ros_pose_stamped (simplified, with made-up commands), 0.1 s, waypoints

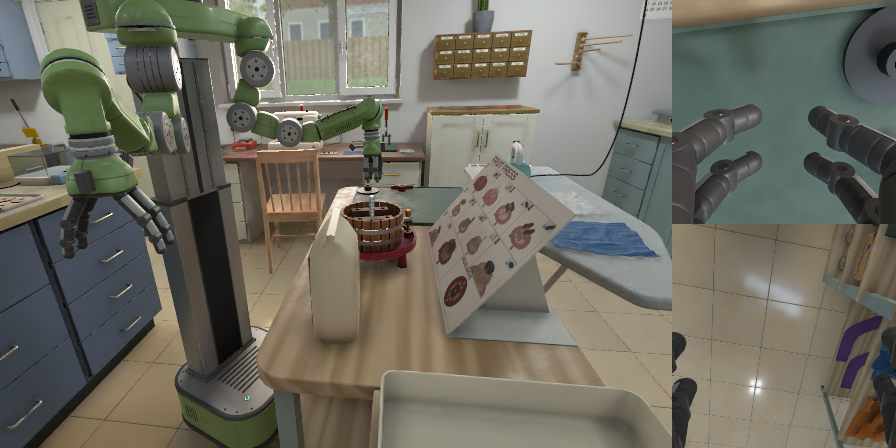R 393 -547 216, 0 0 -100, 84 55 0, 126, tips 18 -74 147, 18 74 147, -18 74 147, -18 -74 147. L 408 431 99, 6 0 -100, -23 97 -1, 30, tips 19 23 147, 18 -23 147, -18 -23 146, -18 23 146. Base. Camera 998 -845 462, -48 80 -37, 86 50 -3
right_pose: {position: {x: 0.3931, y: -0.5474, z: 0.2163}, orientation: {x: 0.477, y: 0.879, z: -0.002, w: 0.000}}
right_gripper: {position: 0.1261}
right_thumb: {thumb_x: 0.0184, thumb_y: -0.0738, thumb_z: 0.1467}
right_index: {index_x: 0.0184, index_y: 0.0737, index_z: 0.1467}
right_middle: {middle_x: -0.0184, middle_y: 0.0737, middle_z: 0.1467}
right_ring: {ring_x: -0.0184, ring_y: -0.0737, ring_z: 0.1467}
left_pose: {position: {x: 0.4080, y: 0.4313, z: 0.0987}, orientation: {x: -0.116, y: 0.993, z: -0.001, w: 0.028}}
left_gripper: {position: 0.0303}
left_thumb: {thumb_x: 0.0185, thumb_y: 0.0234, thumb_z: 0.1466}
left_index: {index_x: 0.0184, index_y: -0.0229, index_z: 0.1468}
left_middle: {middle_x: -0.0184, middle_y: -0.0233, middle_z: 0.1462}
left_ring: {ring_x: -0.0184, ring_y: 0.0228, ring_z: 0.1464}
base: {forward: 0.0000, left: 0.0000, turn_left: 0.000}

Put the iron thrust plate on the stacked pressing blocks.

right_pose: {position: {x: 0.3929, y: -0.5475, z: 0.2160}, orientation: {x: 0.475, y: 0.880, z: 0.001, w: -0.002}}
right_index: {index_x: 0.0184, index_y: 0.0736, index_z: 0.1467}
right_middle: {middle_x: -0.0184, middle_y: 0.0736, middle_z: 0.1467}
left_pose: {position: {x: 0.3614, y: 0.4874, z: 0.0837}, orientation: {x: -0.089, y: 0.996, z: -0.001, w: 0.007}}
left_index: {index_x: 0.0184, index_y: -0.0230, index_z: 0.1468}
left_middle: {middle_x: -0.0184, middle_y: -0.0234, middle_z: 0.1461}
left_ring: {ring_x: -0.0184, ring_y: 0.0229, ring_z: 0.1464}
base: {forward: 0.0002, left: -0.0004, turn_left: 0.000}
